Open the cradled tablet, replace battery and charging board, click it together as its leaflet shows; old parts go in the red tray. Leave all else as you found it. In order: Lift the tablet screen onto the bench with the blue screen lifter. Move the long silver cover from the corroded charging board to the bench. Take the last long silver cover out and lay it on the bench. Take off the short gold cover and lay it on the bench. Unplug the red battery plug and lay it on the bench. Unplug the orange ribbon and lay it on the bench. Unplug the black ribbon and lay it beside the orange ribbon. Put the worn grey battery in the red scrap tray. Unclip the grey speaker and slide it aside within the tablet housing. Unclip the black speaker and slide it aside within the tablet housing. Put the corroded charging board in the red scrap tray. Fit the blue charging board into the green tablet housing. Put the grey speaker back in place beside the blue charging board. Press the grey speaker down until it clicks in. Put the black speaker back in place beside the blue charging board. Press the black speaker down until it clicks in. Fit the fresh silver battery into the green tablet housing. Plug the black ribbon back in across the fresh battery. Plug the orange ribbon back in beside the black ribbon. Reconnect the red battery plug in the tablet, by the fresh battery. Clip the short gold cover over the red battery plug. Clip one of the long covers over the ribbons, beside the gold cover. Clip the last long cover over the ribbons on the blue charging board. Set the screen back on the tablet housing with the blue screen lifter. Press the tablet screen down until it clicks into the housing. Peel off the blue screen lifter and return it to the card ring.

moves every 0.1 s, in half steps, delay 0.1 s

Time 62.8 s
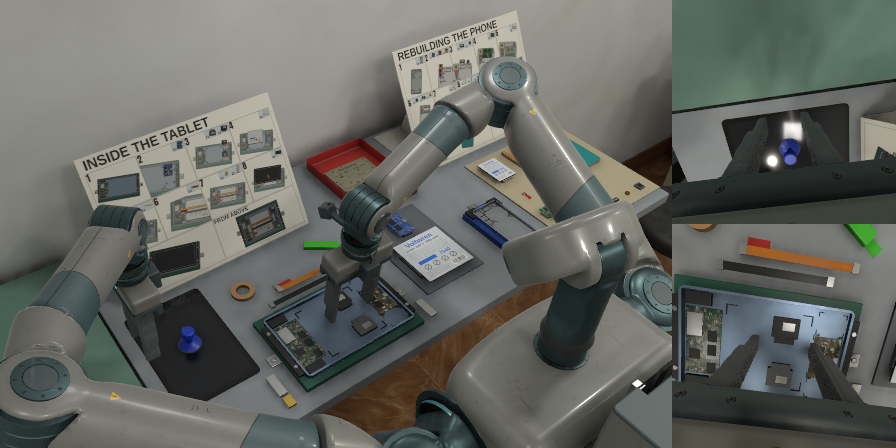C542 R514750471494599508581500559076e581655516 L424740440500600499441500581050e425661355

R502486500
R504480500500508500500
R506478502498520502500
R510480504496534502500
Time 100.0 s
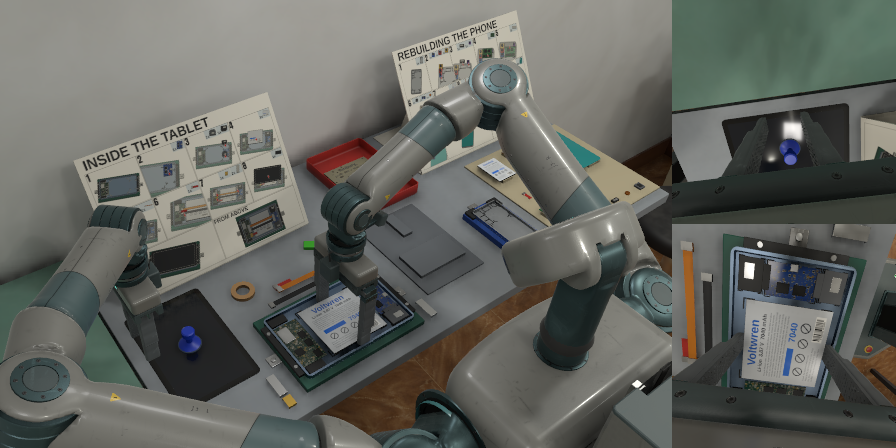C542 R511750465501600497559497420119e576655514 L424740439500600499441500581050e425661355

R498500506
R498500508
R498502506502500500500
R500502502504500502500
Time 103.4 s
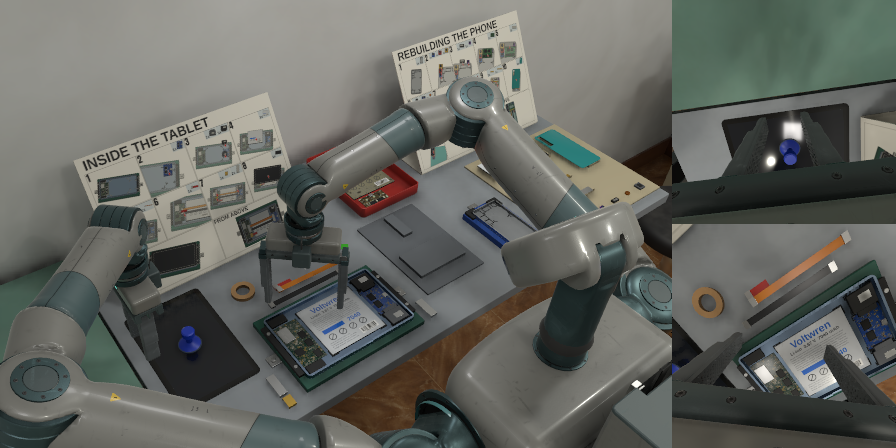C542 R492745471500600500600500494125e566663511 L424740440500600499441500581050e425661355

R465500512500454500500
R463500512500452500500
R463498512500452500500
R465498512500452502500
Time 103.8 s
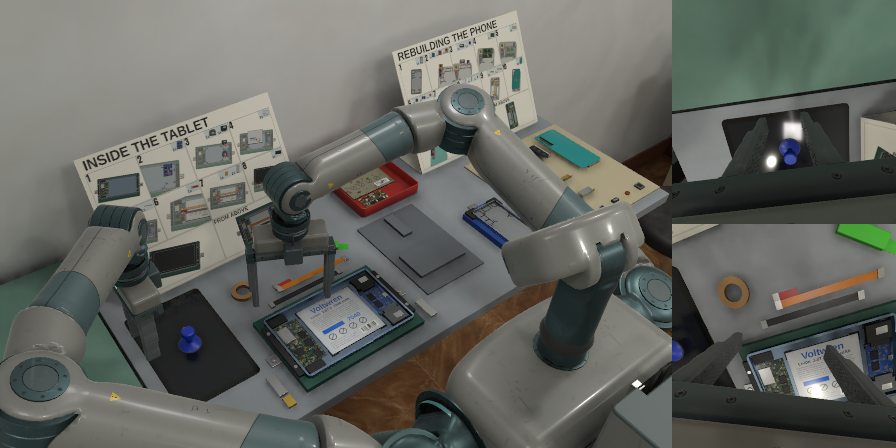C542 R486745473500600500598500522125e562665509 L425740440500600499441500581050e425661355

R468498511500454502500
R470500511500456502500
R474500509502464500500
R480500507502472500500
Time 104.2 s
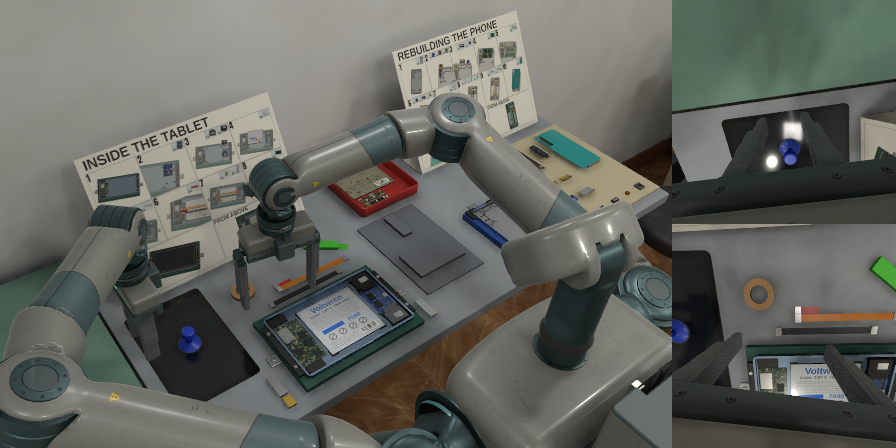C542 R480745475500600499588500548125e559669507 L425740440500600499441500581050e425661355

R488500503502482500500
hold
hold
hold
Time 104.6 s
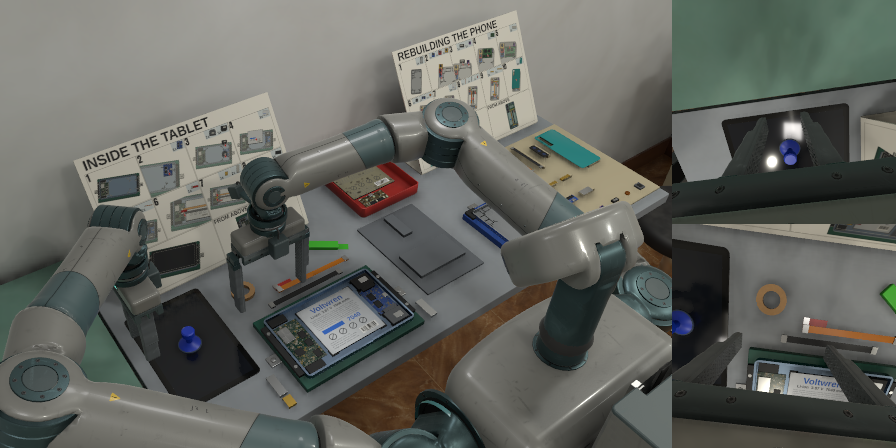C542 R477745476500600500581500559125e556670506 L424740440500600499441500581050e425661355

hold
R502504500500500502460
R502510500500500502460
R504516500500500500460
R504518500500500500460
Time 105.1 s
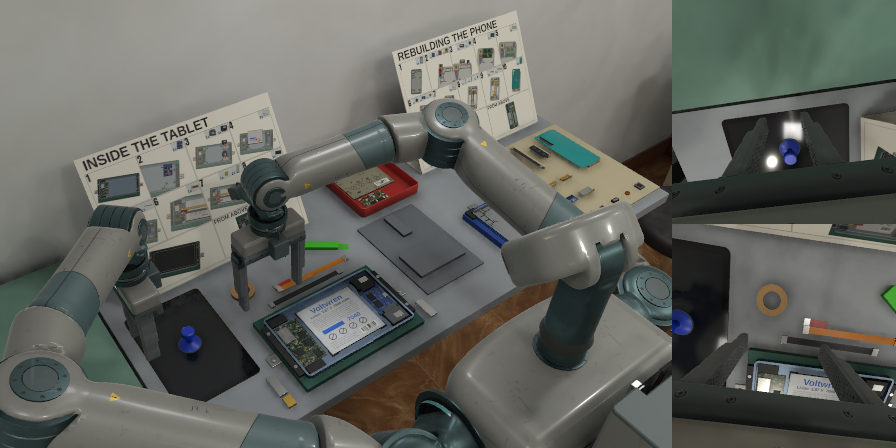C542 R477746476500600500581500559092e556671506 L425740440500600499441500581050e425661355

R502518500500500500460
R502518500500500500467
R502518500
R504518498
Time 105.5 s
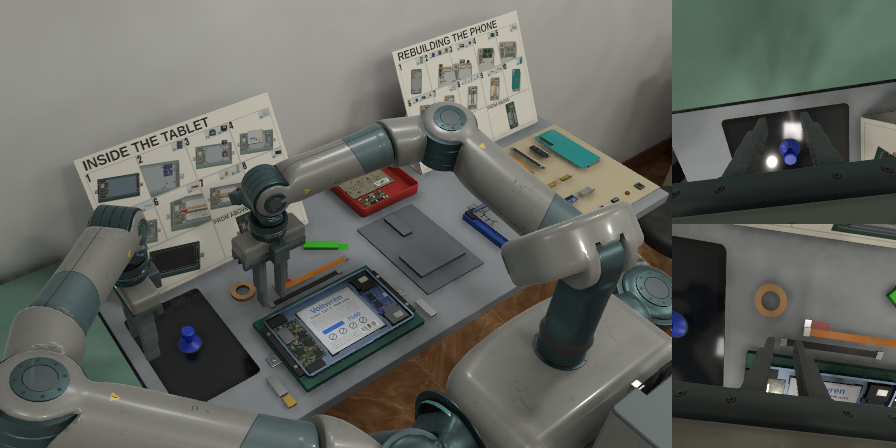C542 R477749476500600500581500559020e556673507 L424740440500600499441500581050e425661355

R504520498
R504520500
R502516500
hold
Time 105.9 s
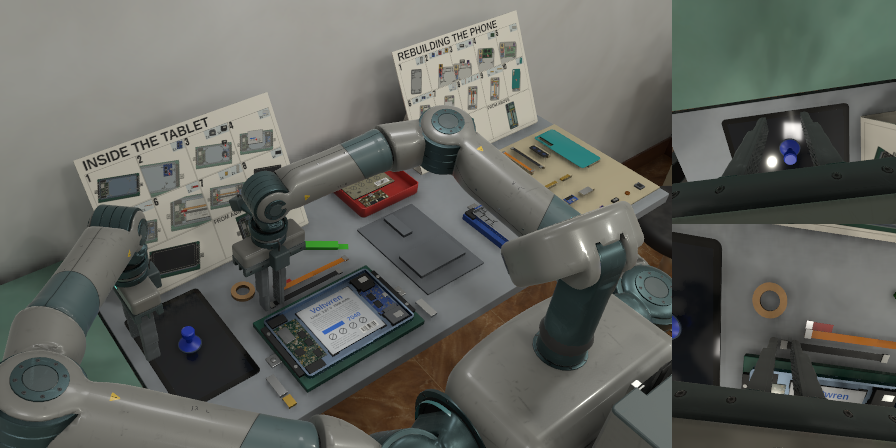C542 R477753476500600500581500559021e556675507 L425740440500600499441500581050e425661355

hold
R502500500500500502497
hold
R502500498498500502497
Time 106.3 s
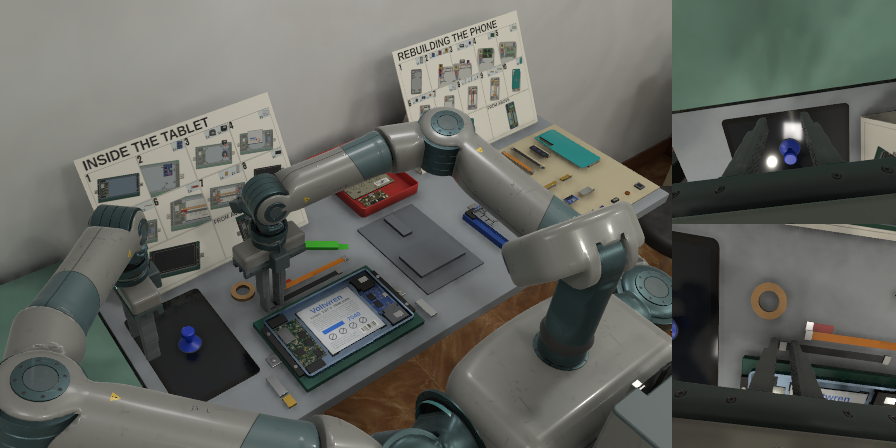C542 R477754476500600501581500559018e555675507 L425740440500600499441500581050e425661355

hold
R502500498500500500497
hold
R502500500500500500497
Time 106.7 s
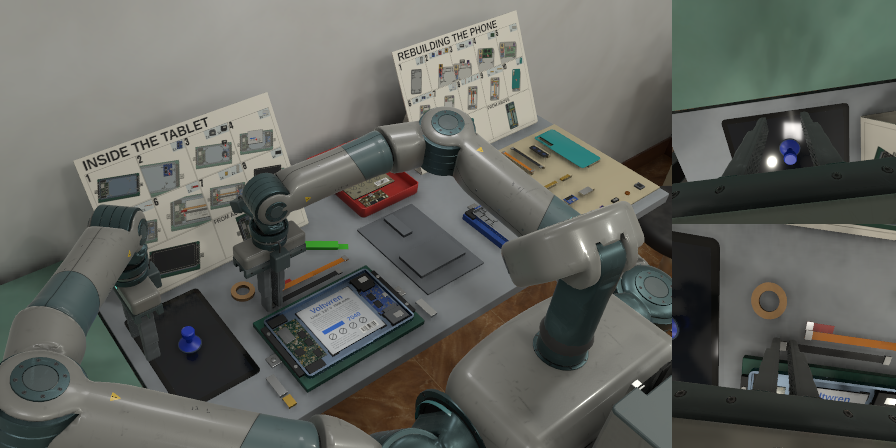C542 R477754476500600500581500559013e556675507 L425740440500600499441500581050e425661355

hold
R502500500498500500497
hold
hold
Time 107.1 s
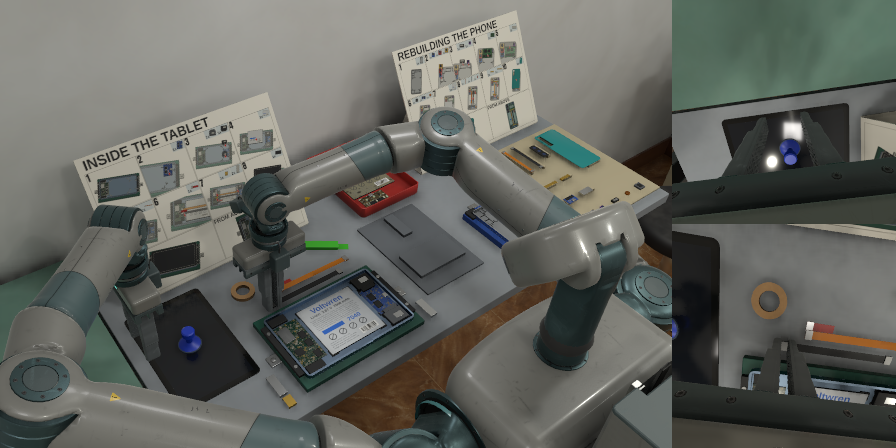C542 R477754476500600500581500559010e556675507 L425740439500600499441500581050e425661355

hold
R502476500500500502495
R504452496e502470494
R517440479
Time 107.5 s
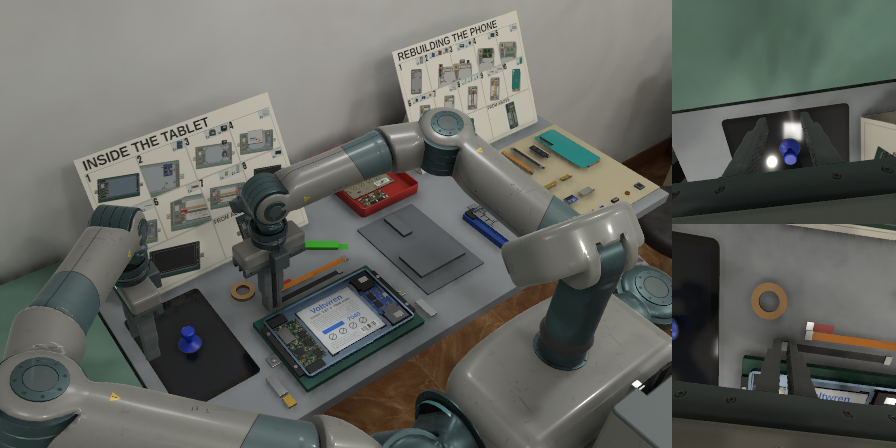C542 R477753476500600500581500559009e556675507 L424740440500600499441500581050e425661355

R534446457
R551466434
R562482419
R568492407
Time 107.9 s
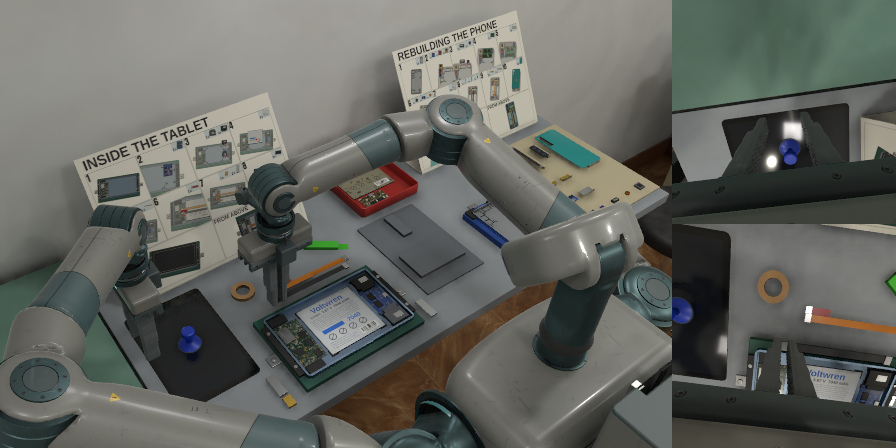C542 R481745471499600500581501559009e558668507 L425740439500600499441500581050e425661355

R570498407
R562508417
R551520434e492498494
R532526457
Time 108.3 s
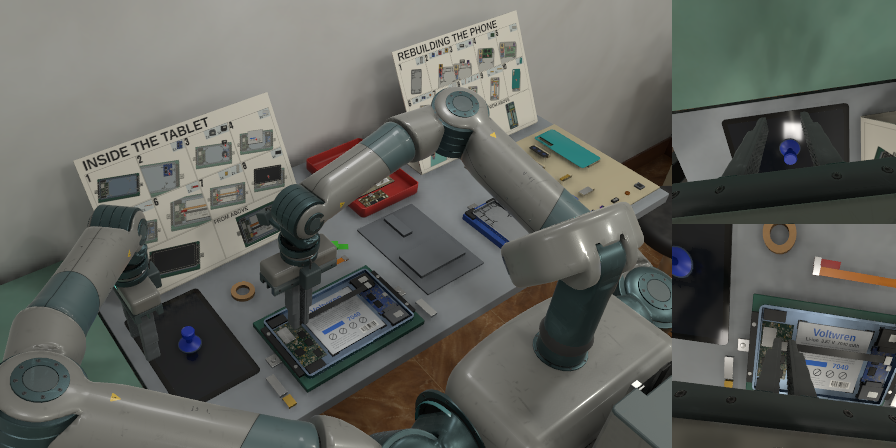C542 R492744456499600500581501559009e560665507 L425740439500600499441500581050e425661355

R517526479
R508518492
R504508498
hold
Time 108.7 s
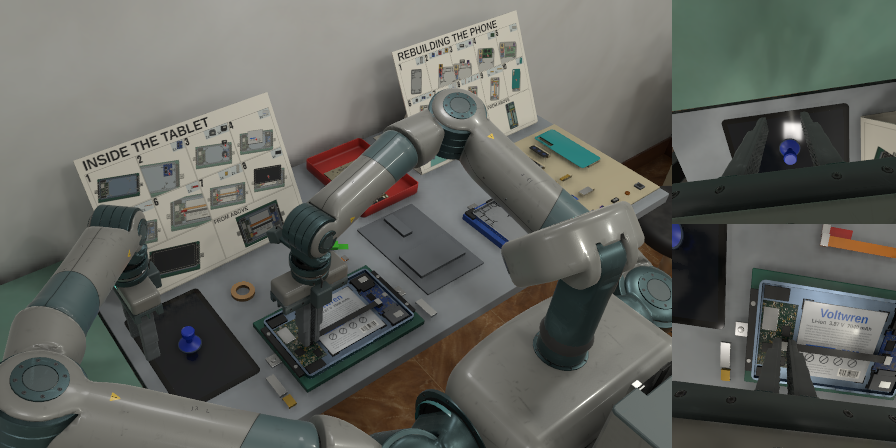C542 R496749451500600500581500559009e559666506 L424740440500600499441500581050e425661355

hold
R502498500500500500510
R502498500500500500504
hold
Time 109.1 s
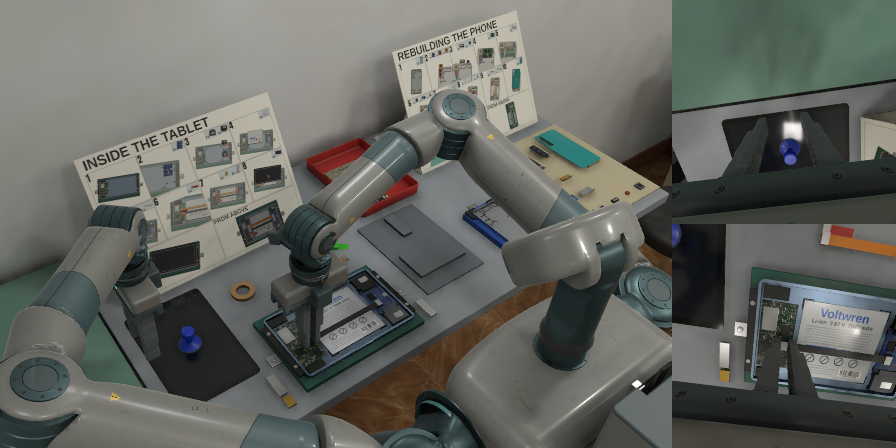C542 R496749451500600500581500559018e558666506 L425740440500600499441500581050e425661355

R502492498
R506488502
R529488517
R554492536
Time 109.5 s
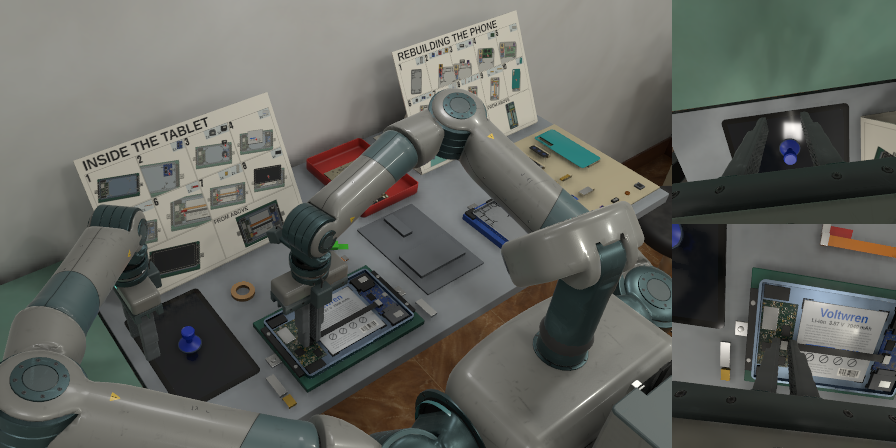C542 R496748451500600500581500559013e559666506 L424740440500600499441500581050e425661355

R574498551
R580500556
R570502547e566498539
R555500534
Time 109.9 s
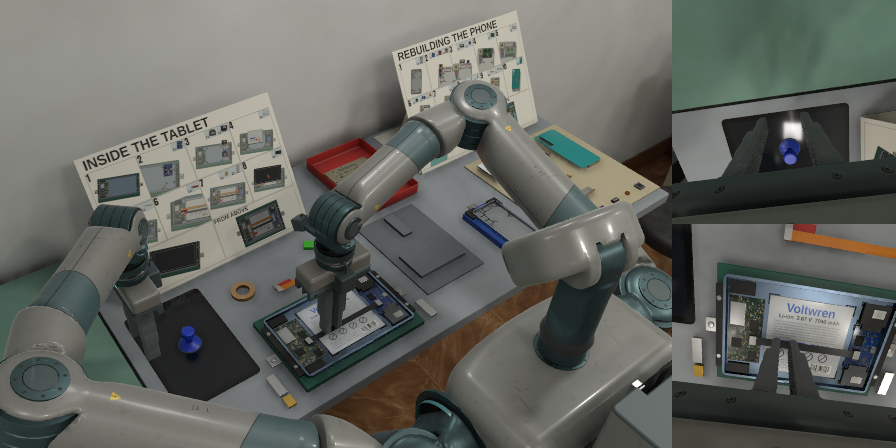C542 R507748459499600500581501559013e569665514 L425740440500600499441500581050e425661355

R533500519
hold
hold
hold
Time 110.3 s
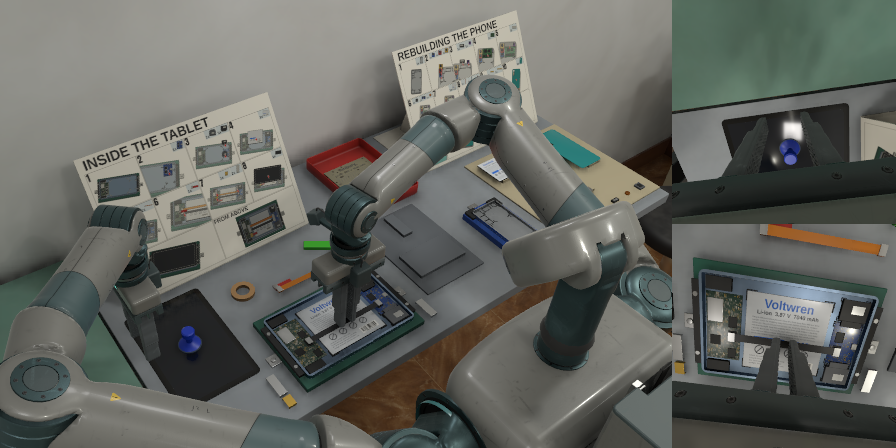C542 R512748463499600500581501559013e576665517 L425740439500600499441500581050e425661355

R502498500
hold
R502502500
R502508500
R502516500
R502522500
R504520500
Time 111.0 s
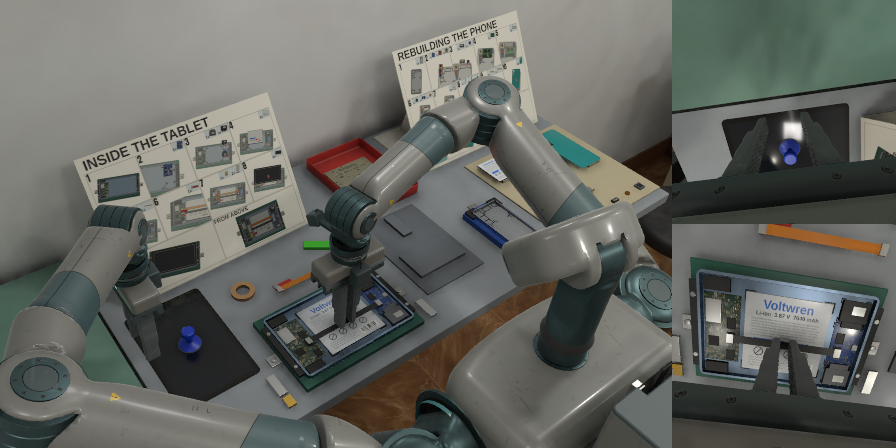C542 R512749463500600500581500559013e575665517 L425740440500600499441500581050e425661355

hold
R504512500
R504502500
R504496500
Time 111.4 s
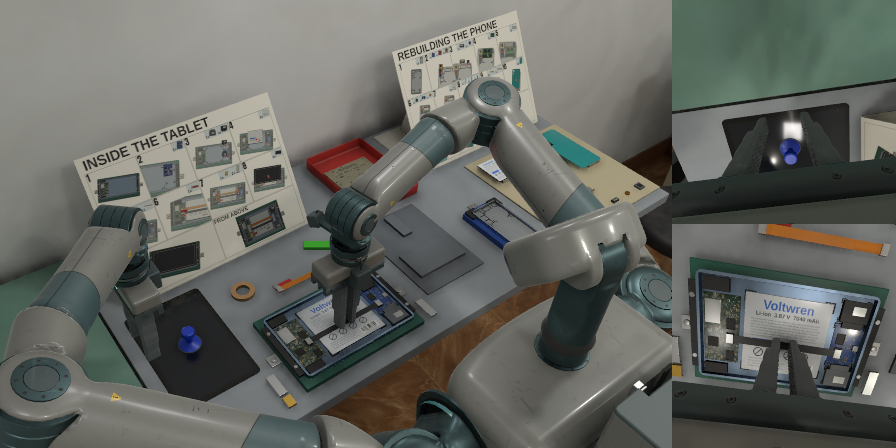C542 R512750463499600500581500559013e575666517 L425740439500600499441500581050e425661355

R504494500
hold
hold
hold
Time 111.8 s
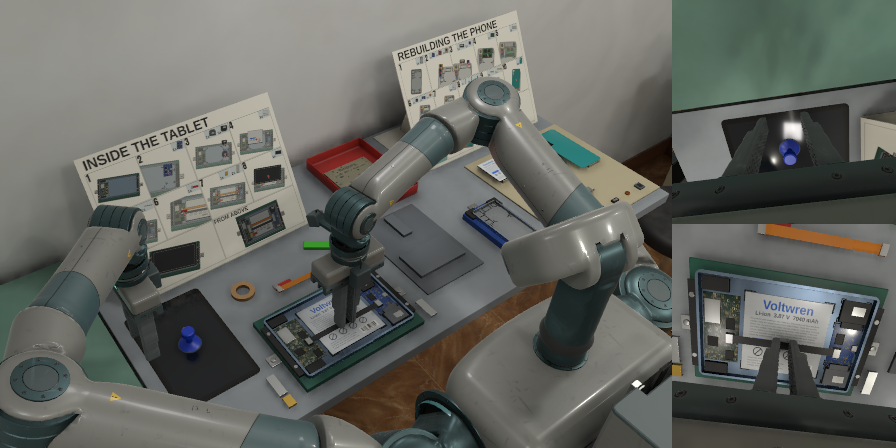C542 R512749463500600500581500559013e576666518 L424740440500600499441500581050e425661355

R502498498
R502498498500500500508
R502492498
R498486502
R473476521
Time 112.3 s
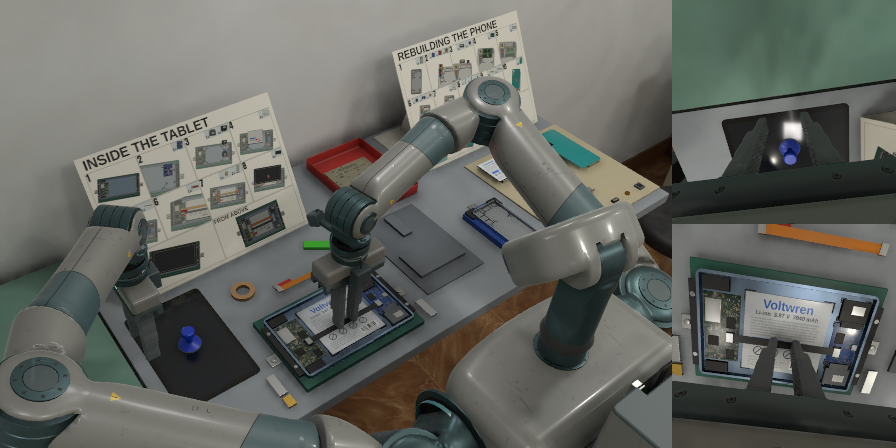C542 R512749463500600500581500559021e576665517 L424740440500600499441500581050e425661355

R444472542
R415476564
R397486578e459516482
R388496583e447522476
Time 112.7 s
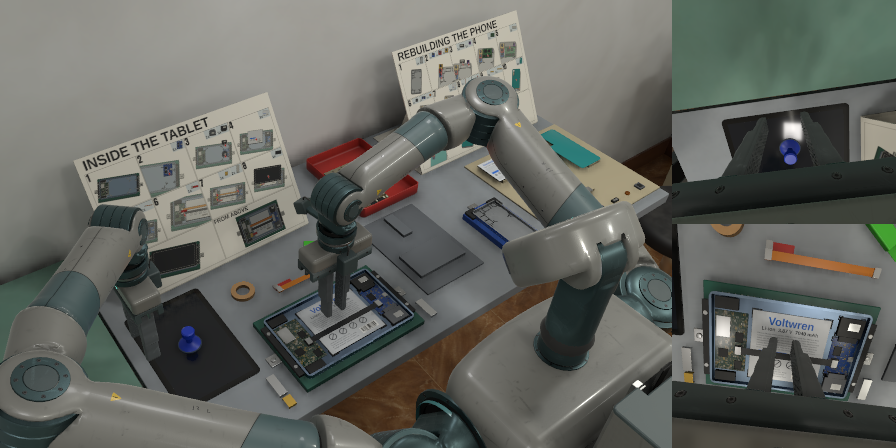C542 R504745468500600499581500559021e574665516 L425740439500600499441500581050e425661355

R388506583e439528471
R405526572
R425542559
R456546536
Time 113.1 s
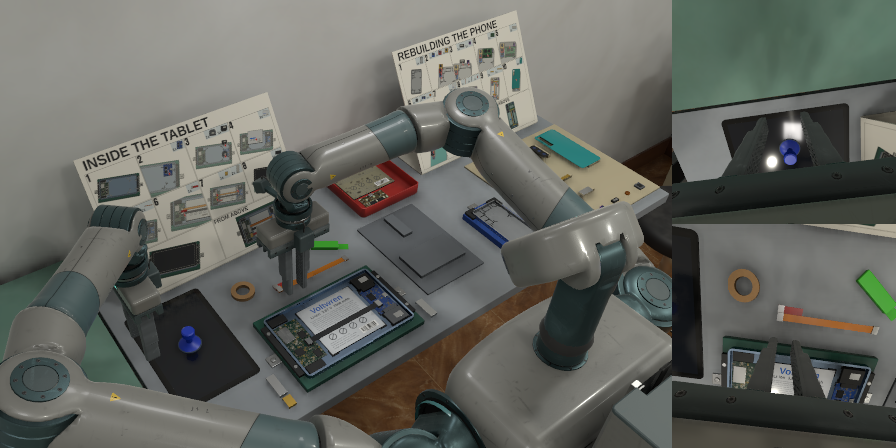C542 R486746481501600499581500559021e565669512 L424740440500600499441500581050e425661355

R479538517
R496522506
hold
hold
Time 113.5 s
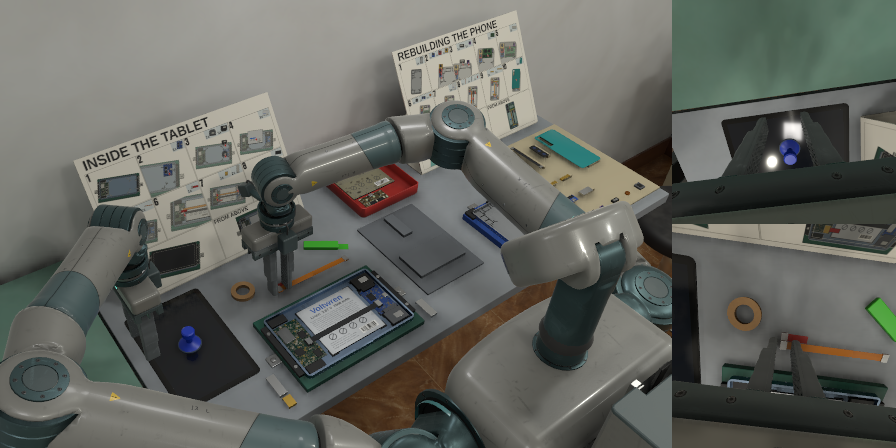C542 R480753486500600499581500559021e561675511 L425740440500600499441500581050e425661355

hold
R502500498502500500497
hold
R502500498500500500497
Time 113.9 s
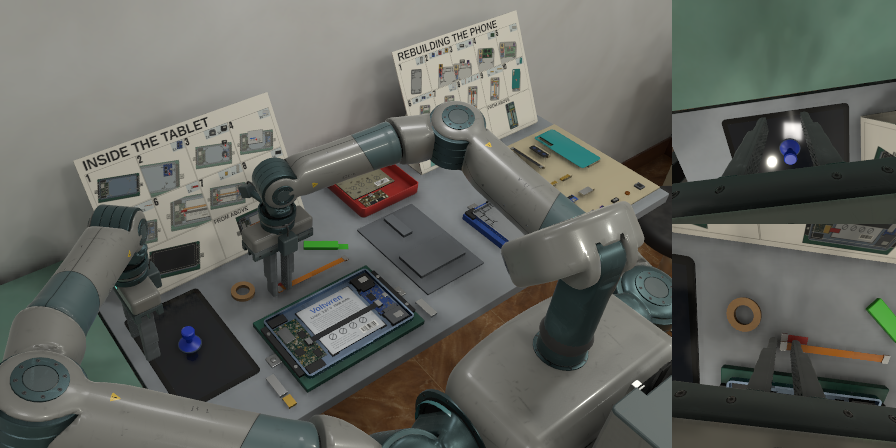C542 R480753486500600500581500559018e561675511 L425740440500600499441500581050e425661355

hold
R502500500500500500497
hold
R502500500500500500497
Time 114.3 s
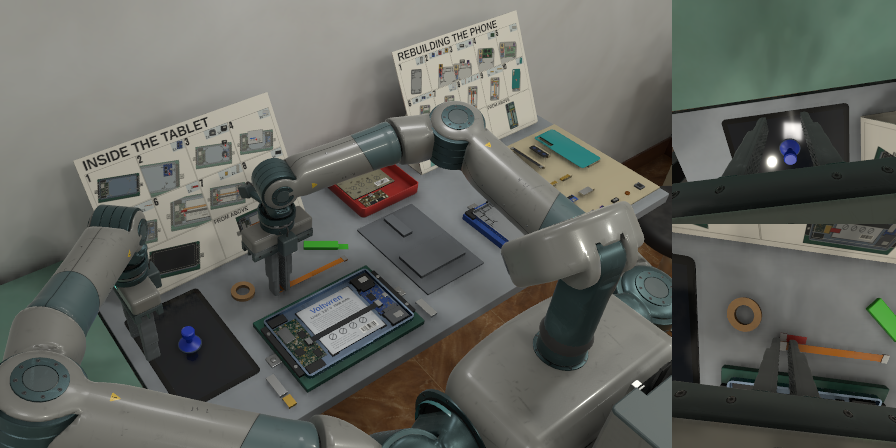C542 R480753486500600500581500559013e561675511 L425740440500600499441500581050e425661355

hold
R502500500500500500497
hold
hold
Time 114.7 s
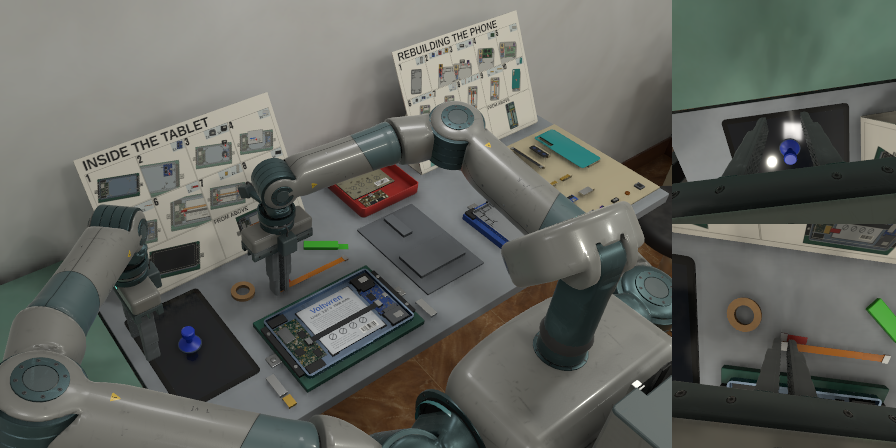C542 R480753486500600500581500559010e561675511 L425740440500600499441500581050e425661355

hold
R504494500500500502495
R504484496
R511464480
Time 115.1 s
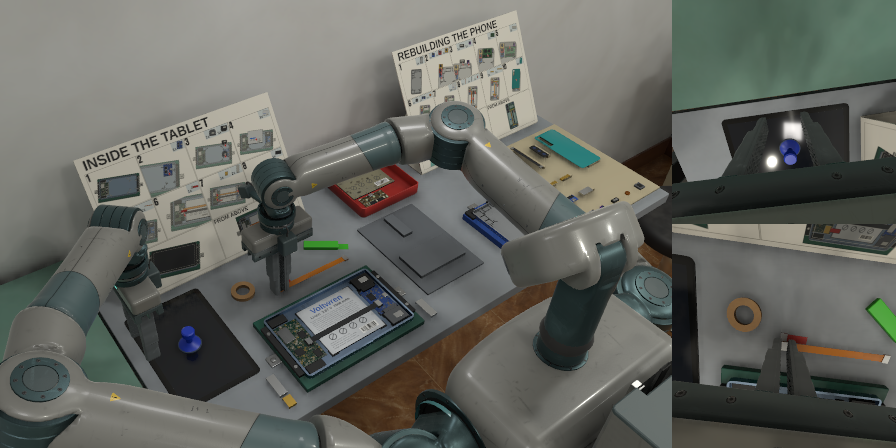C542 R480753486500600500581500559009e561675511 L424740440500600499441500581050e425661355

R518446457
R531450427
R540464402
R547482388e493472486
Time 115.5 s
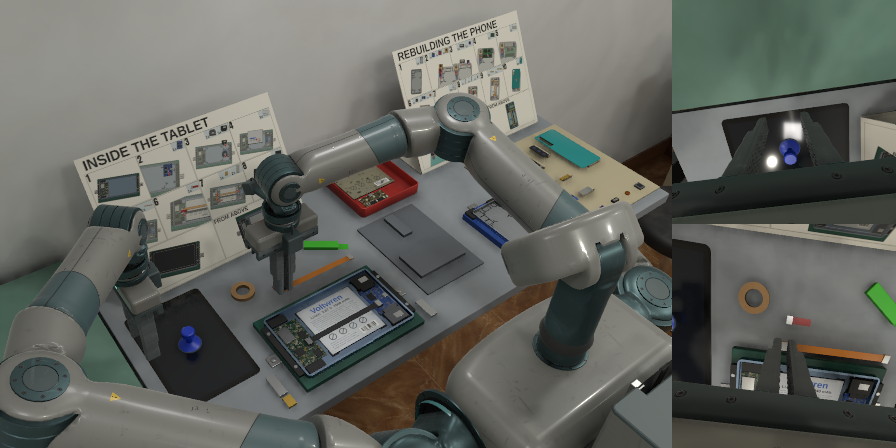C542 R483745478499600501581500559009e562670510 L425740440500600499441500581050e425661355

R547494384498500498500e485476481
R545508396
R536520413
R524526447
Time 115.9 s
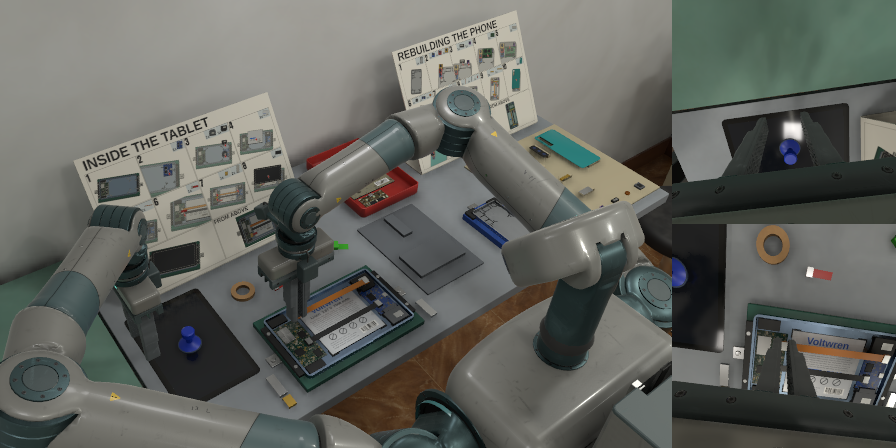C542 R490745460500600501581500559009e560665508 L425740439500600499441500581050e425661355

R513526475
hold
hold
R502502498
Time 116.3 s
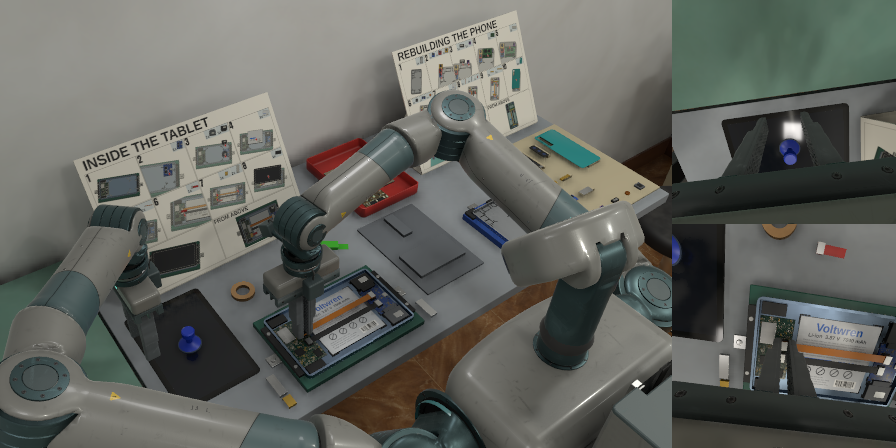C542 R492749455501600500581499559009e558667507 L425740440500600499441500581050e425661355

hold
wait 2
R502498500500500502510
R502498500500500502504
hold
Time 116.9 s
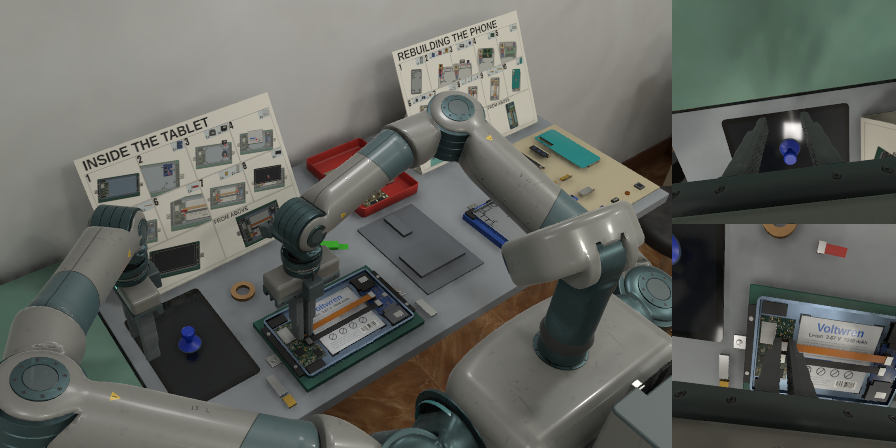C542 R492749455501600500581500559014e558667507 L425740440500600499441500581050e425661355

R502492500
R506488502
R527488519
R554492536
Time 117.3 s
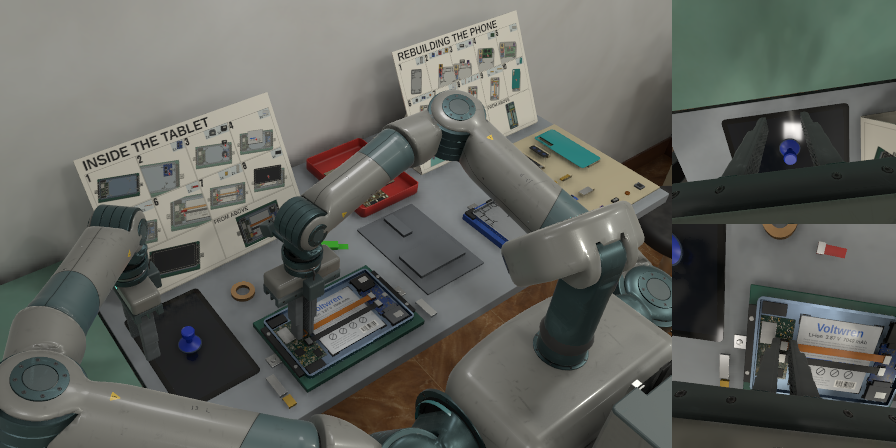C542 R492748455500600500581500559013e559667507 L424740440500600499441500581050e425661355

R574498551
R580500554e576496547
R570502547
R555500534
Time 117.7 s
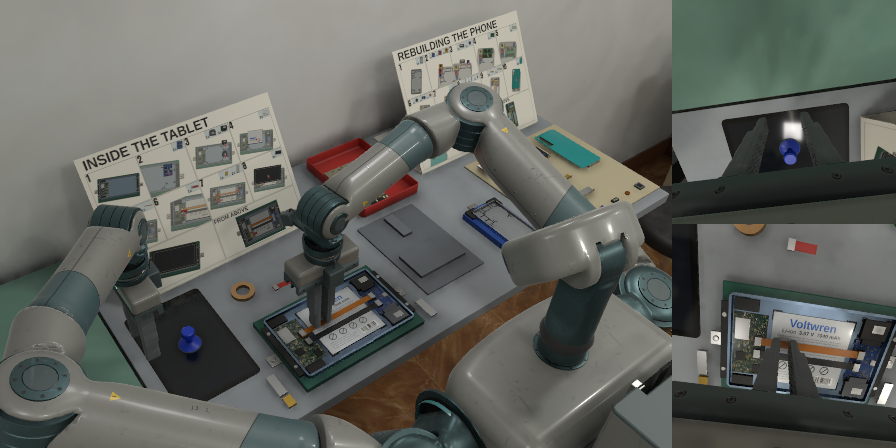C542 R502748463499600500581501559013e569666514 L425740440500600499441500581050e425661355

R533500521
hold
hold
hold
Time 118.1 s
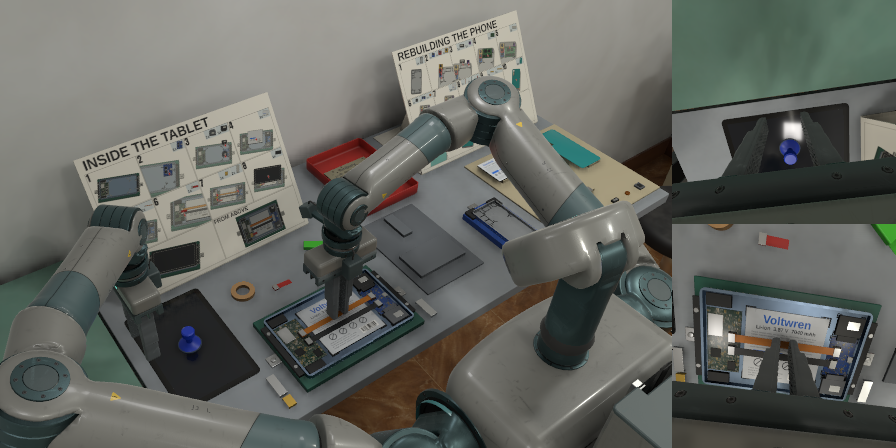C542 R509748467499600500581500559013e576665518 L425740440500600499441500581050e425661355

hold
R502504498
R502512498
R504520498
R504522500
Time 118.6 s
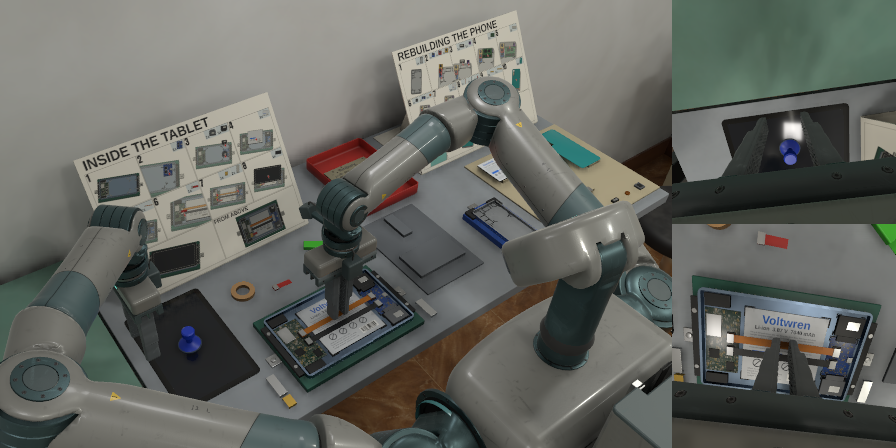C542 R509749467500600500581500559013e576666518 L425740440500600499441500581050e425661355

R504522500
R504518500
R504508500
R504496500
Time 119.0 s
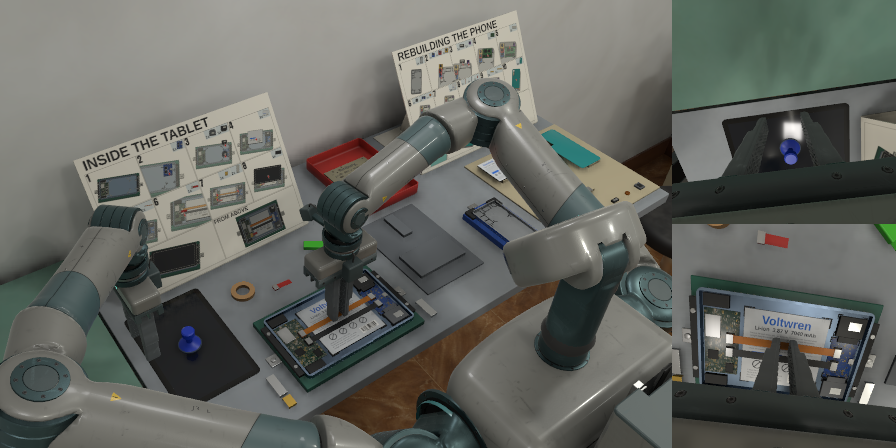C542 R509750467499600500581500559013e575667518 L425740439500600500441500581050e425661355

R504494500
hold
hold
hold
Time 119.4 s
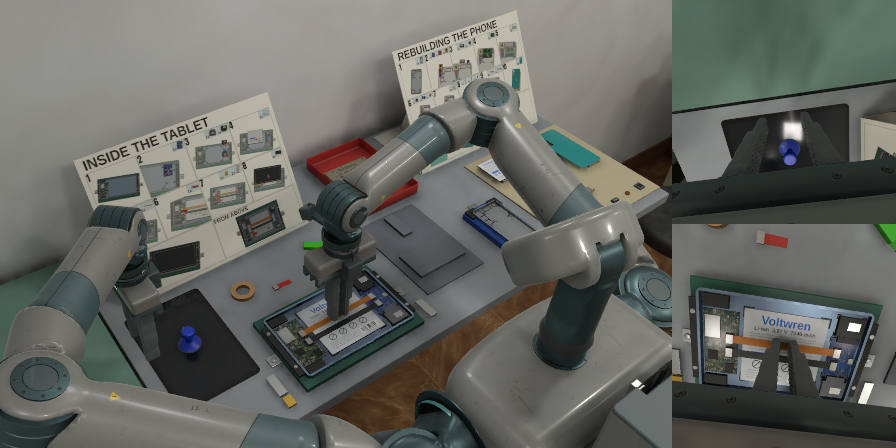C542 R509749467500600500581500559013e576667518 L424740440500600499441501581050e425661355

hold
hold
R502492498500500500508
R498486502
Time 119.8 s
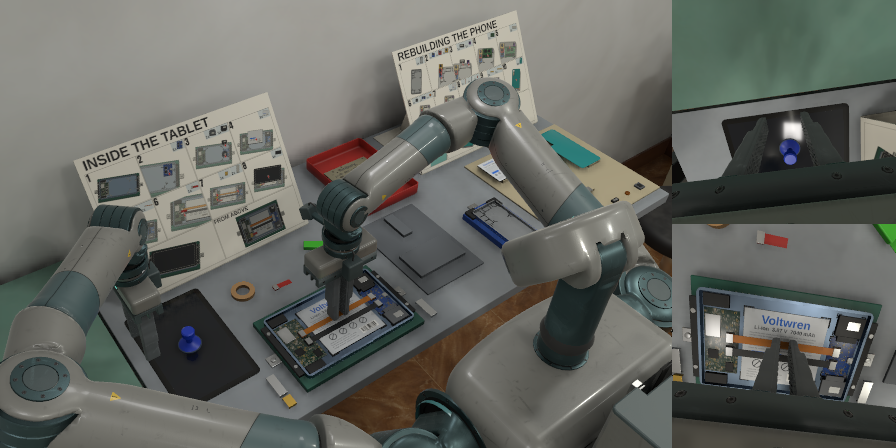C542 R509749467500600500581500559013e576666518 L424740440500600499441500581050e425661355

R475476519
R448472538
R417476558
R399488570e451512476
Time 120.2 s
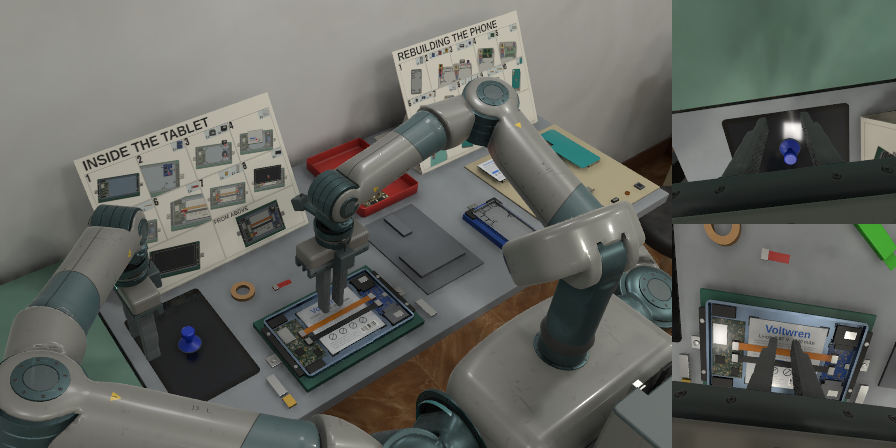C542 R504745471500600500581500559021e575666517 L425740439500600499441500581050e425661355

R391500577e441522471
R391510577
R409528566
R432546551
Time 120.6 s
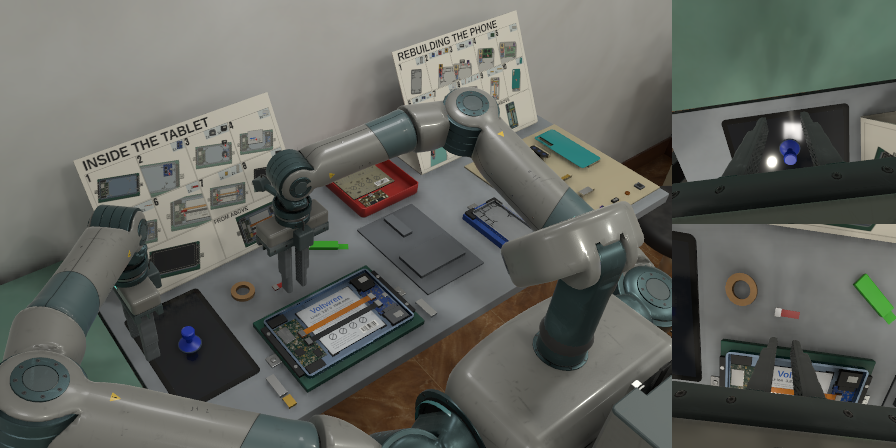C542 R485746483501600499581500559021e566669513 L424740440500600499441500581050e425661355

R461550530
R481540515
R496522504
hold
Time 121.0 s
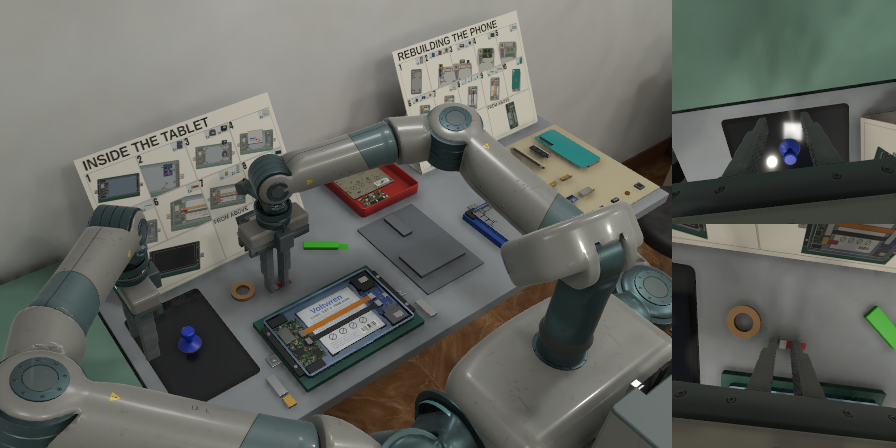C542 R478753488501600499581500559021e560675510 L424740440500600499441500581050e425661355

hold
hold
R502500500500500500497
hold
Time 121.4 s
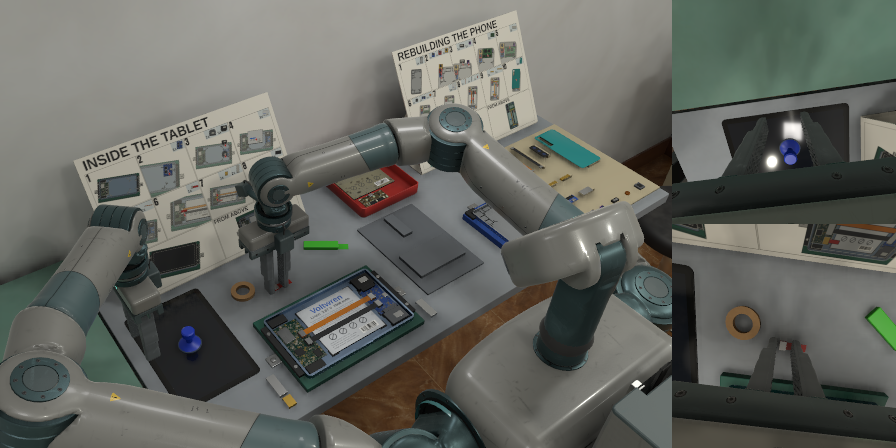C542 R478754488500600500581500559021e560676510 L425740440500600499441500581050e425661355

R502500500500500500497
hold
R502500500500500500497
hold
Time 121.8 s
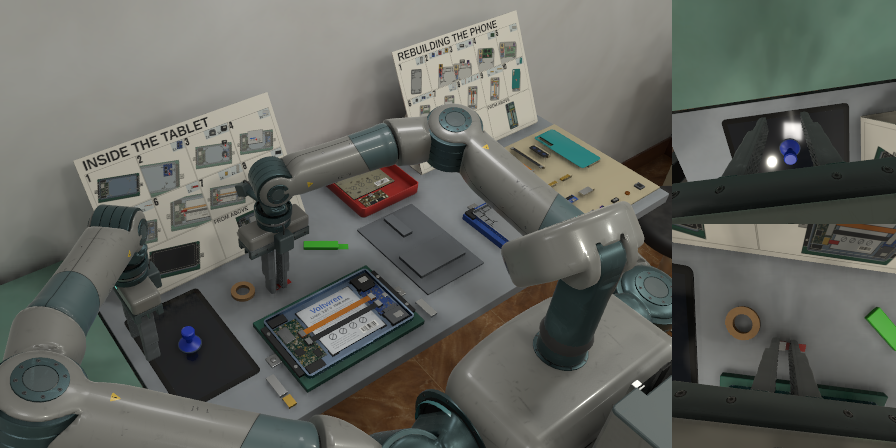C542 R478754488500600500581500559012e560676510 L425740439500600499441500581050e425661355

R502500500500500500497
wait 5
R502494500500500502495
R504484496500500502495
R513460479500500500495
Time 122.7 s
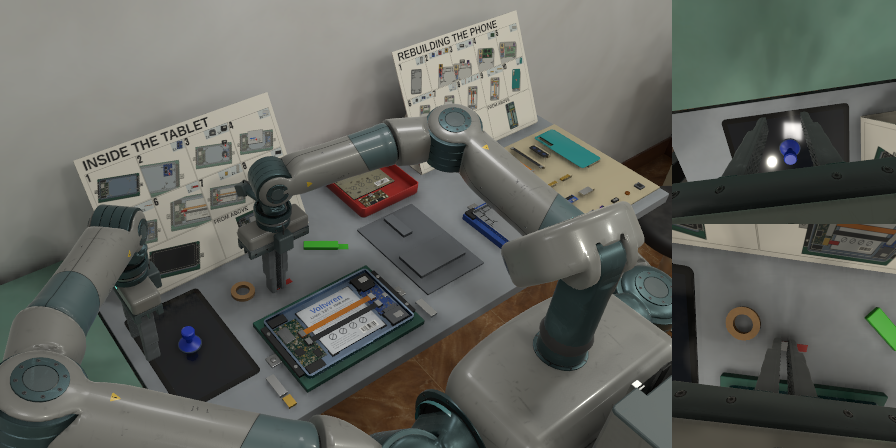C542 R478754488500600500581500559010e560676510 L425740440500600499441500581050e425661355

R524440455
R539440422
R553458396500500500500
R561478381e504464492
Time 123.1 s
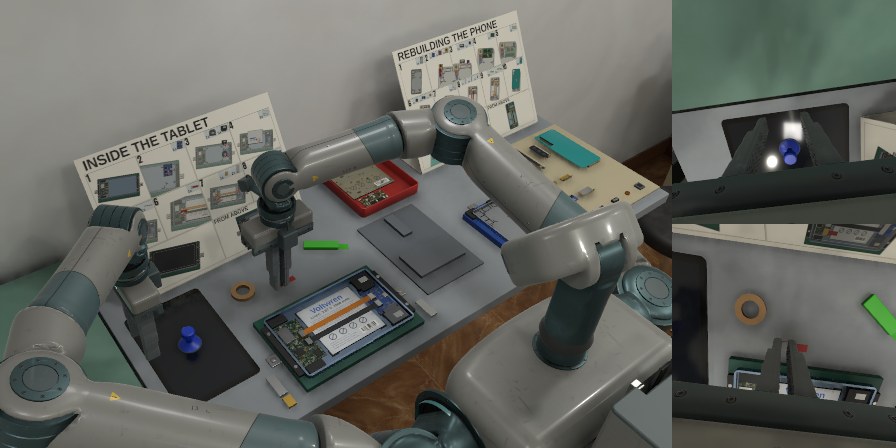C542 R481746482500600500581500559009e561671510 L425740440500600499441500581050e425661355

R566490375
R566496373
R564500373
R557510386
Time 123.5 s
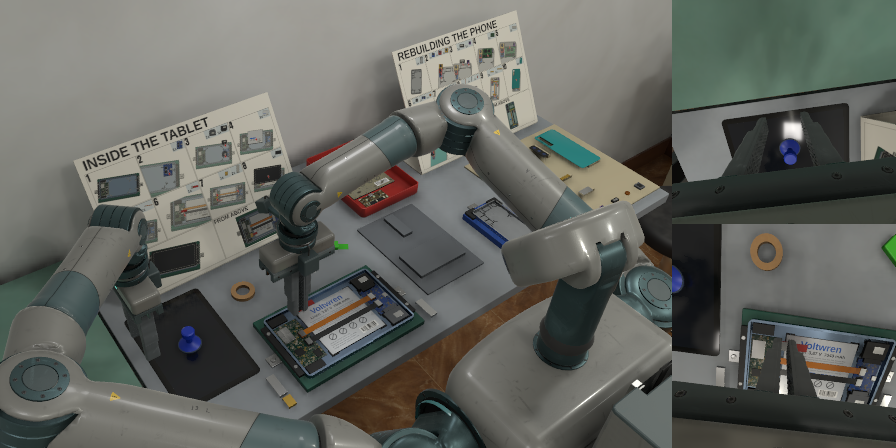C542 R491744462500600501581500559009e562664508 L425740440500600499441500581050e425661355

R548520406e477494479
R533528439
R517526469
R506518490
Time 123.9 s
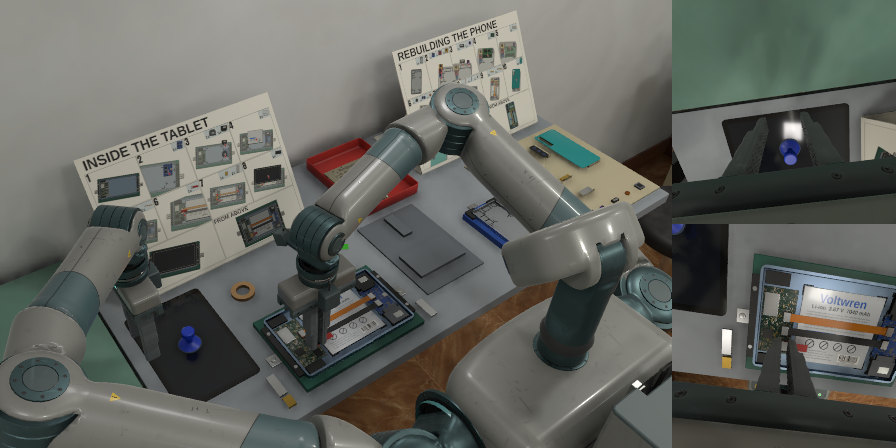C542 R499746446500600501581500559009e558662505 L425740439500600499441500581050e425661355

hold
hold
hold
hold
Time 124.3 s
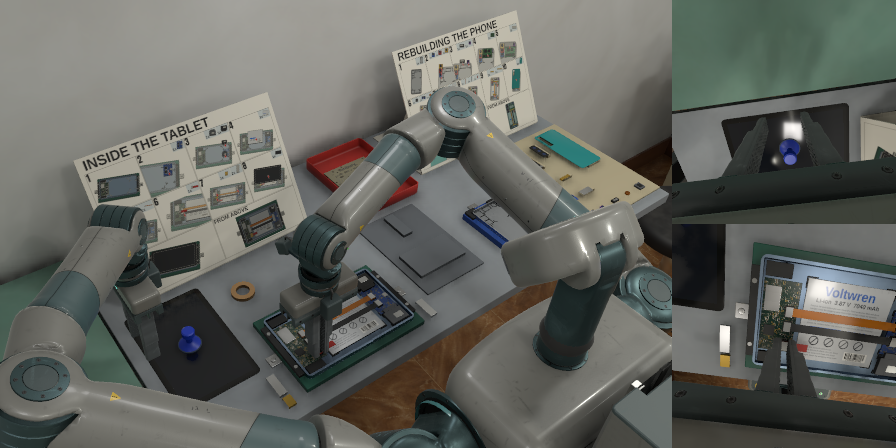C542 R500749445500600500581500559009e557664505 L425740440500600499441500581050e425661355

R502500500
R502504500
R502512500
R504520500
R504520500
